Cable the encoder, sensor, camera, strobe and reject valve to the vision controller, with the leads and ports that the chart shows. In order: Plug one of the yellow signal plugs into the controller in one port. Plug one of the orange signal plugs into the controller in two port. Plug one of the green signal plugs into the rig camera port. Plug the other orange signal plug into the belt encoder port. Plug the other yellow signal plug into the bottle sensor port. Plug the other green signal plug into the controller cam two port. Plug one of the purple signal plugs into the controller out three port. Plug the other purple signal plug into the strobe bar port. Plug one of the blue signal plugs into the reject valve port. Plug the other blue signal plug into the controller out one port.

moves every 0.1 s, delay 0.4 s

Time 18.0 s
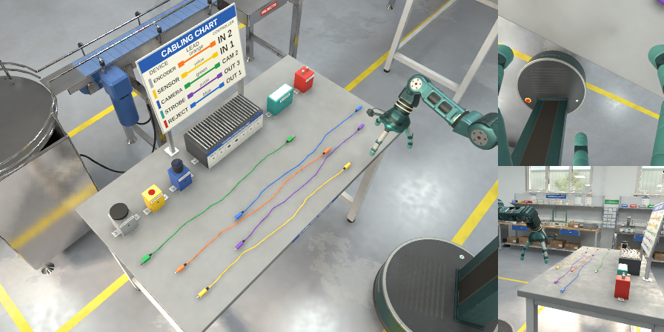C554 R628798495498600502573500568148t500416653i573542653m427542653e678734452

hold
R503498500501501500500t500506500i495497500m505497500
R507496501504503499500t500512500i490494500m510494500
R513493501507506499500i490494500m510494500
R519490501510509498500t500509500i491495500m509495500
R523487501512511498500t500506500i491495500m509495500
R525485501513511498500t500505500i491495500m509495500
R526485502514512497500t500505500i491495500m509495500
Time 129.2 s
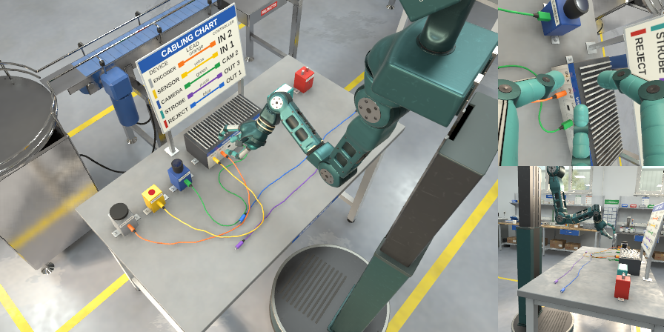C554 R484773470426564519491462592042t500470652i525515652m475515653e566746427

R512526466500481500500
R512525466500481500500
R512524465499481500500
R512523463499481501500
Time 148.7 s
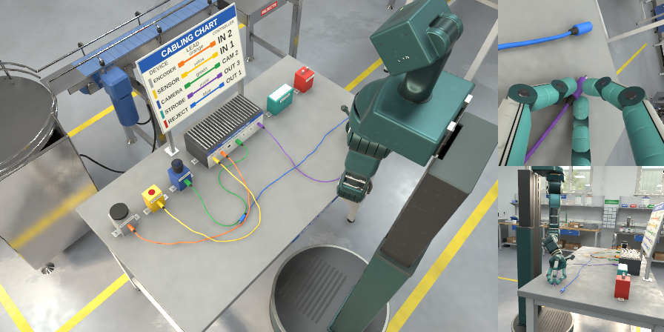C554 R618818535541558571589459481010t500486652i509505653m486508652e583775431

Rt500528481i468482468m533481472
Rt500527482i487492491
Ri510506505
Rt500524483i516509507m531482473
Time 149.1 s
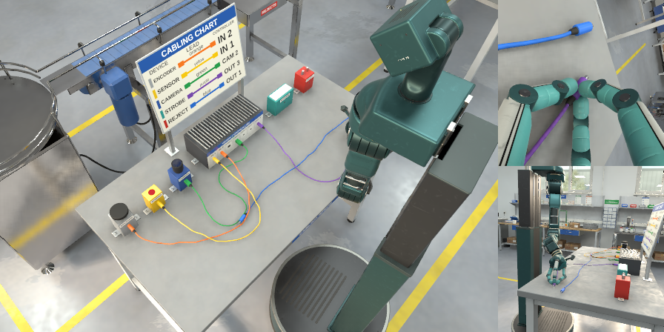C554 R618818535542557571589459481005t500487652i505503652m488507651e583775431

R499508499t500524484i513507506
Ri502501501
Rt500522485i495497498
hold
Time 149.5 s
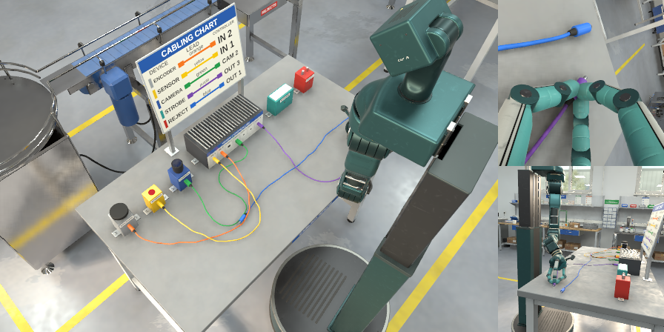C554 R618818535542557571589459481001t500490650i503502650m489506651e583775431

hold
hold
hold
R498504500498497501500
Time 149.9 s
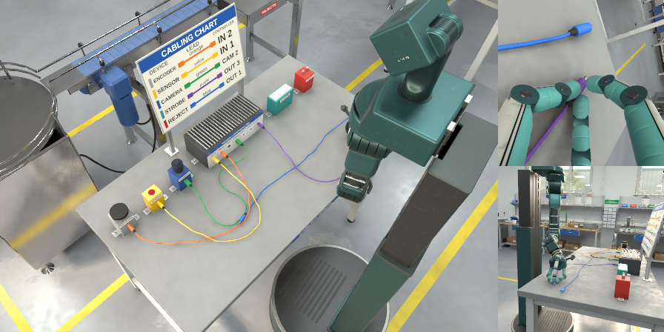C554 R618818535542557571589459481007t500491650i512507654m489506651e583775431

R497498501497494501500
R496490504496490502500
R494483506497486502500
R489480506497484501500
R482481507497483501500
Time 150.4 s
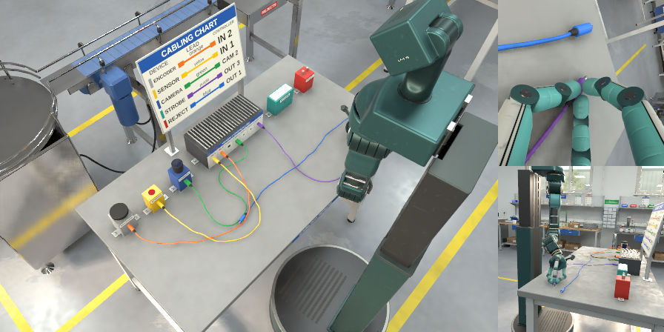C554 R618818535540558571590459482005t500491650i509505653m489506651e583775431

R475485508498482501500
R470489509499482500500
R467490509499482500500
R467491508499483500500
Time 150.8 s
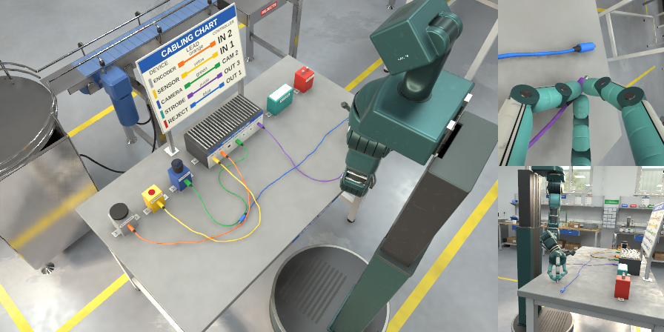C554 R615812537525562574592461502005t500491649i509505653m489506651e587774436

R466491508499483500500
R466491509499482500500
R466491508499482500500
R465492507499482500500
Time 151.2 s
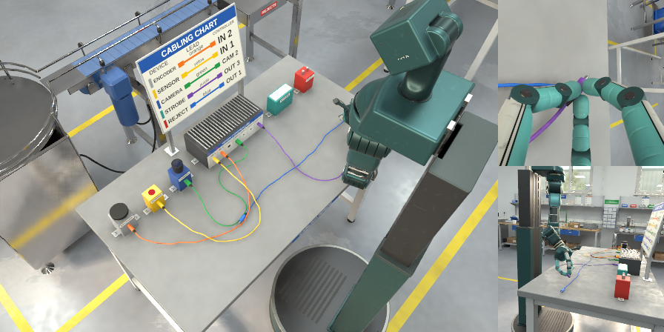C554 R603807540507564577589461525005t500491649i509505653m489506651e588772442

R462494505500482501500
R460496501500482501500
R457498496501482501500
R456500493501482501500
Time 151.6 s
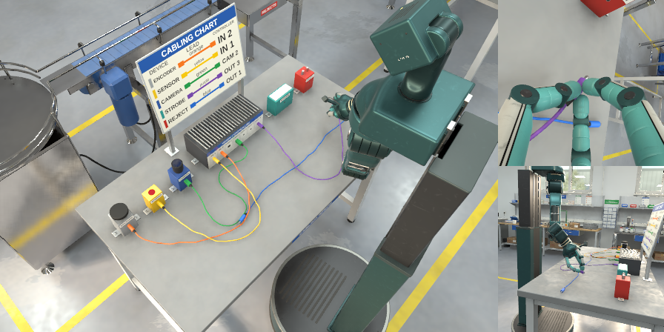C554 R588803544486565575579461548005t500491649i509505653m489506651e588769449

R458505494502483501500
R463509498502484501500
R472515504502487502500
R482517510502490502500
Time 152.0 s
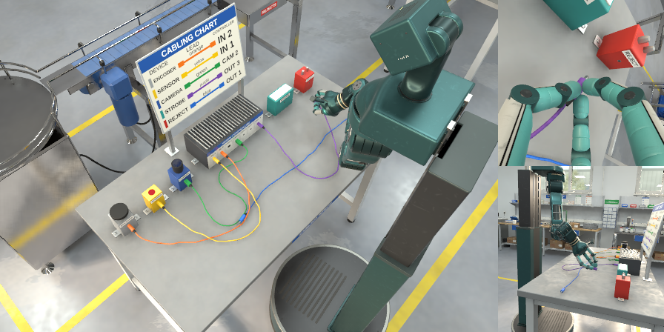C554 R570801546466565568563462567005t500491649i509505653m489506651e585767455

R487513511501493501500
R490505510
R495501506
R498500501500500500500
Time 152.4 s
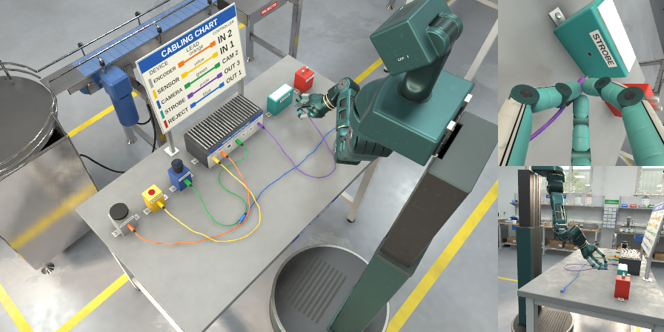C554 R551805544448562559544460581005t500491649i509505653m489506651e581765459

hold
hold
hold
R499500501
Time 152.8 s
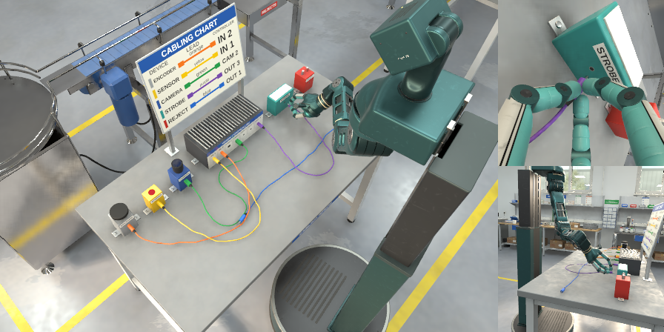C554 R546808548443561556539460583005t500491649i509505653m489506651e580761465

R497500503
R495500503501499501500
R495501503
R496500504
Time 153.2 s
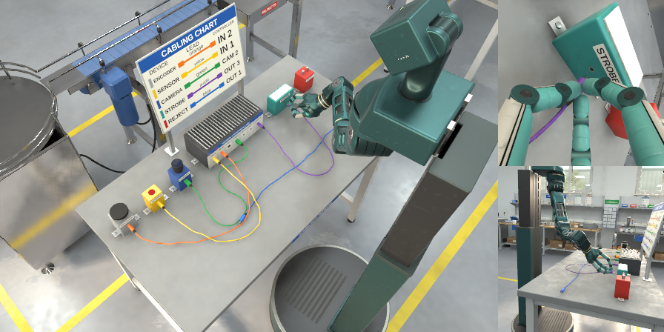C554 R546808548443560556539460583005t500491649i509505653m489506651e580761465

R496499504
R496499504
R496500504
R495499504
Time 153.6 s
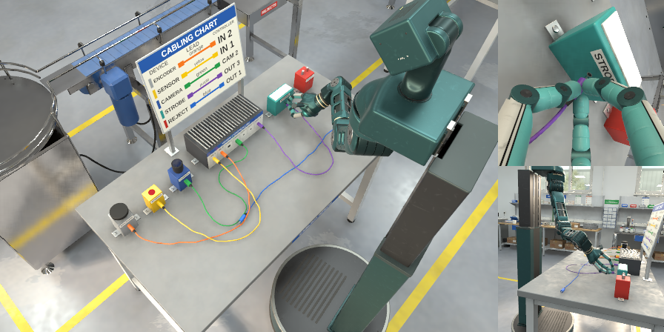C554 R544808550442559556539460583005t500491649i509505653m489506651e580760466

R494498505
R493498506
R492498507
R491498508
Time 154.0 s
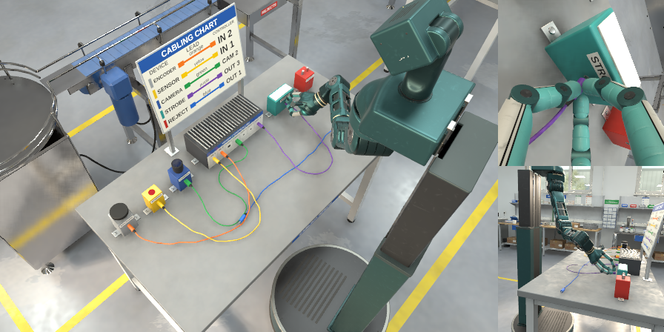C554 R543808551442560556539460583005t500491649i509505653m489506651e579758468

R490498509
hold
hold
R498499502t500519488i499499499m528484478
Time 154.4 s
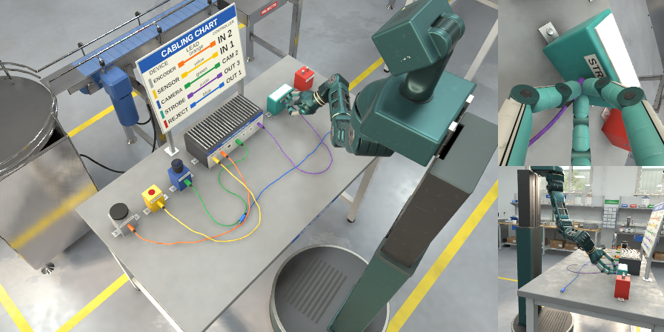C554 R542808552443560555539460583005t500491649i509505653m489506651e579757469

R502499498t500508496i499500500m513493493
R506494494t500499500i501500500m499500500
R508488489500501500500t500499500
R506484478498505499500t500497500i503502500m498501500
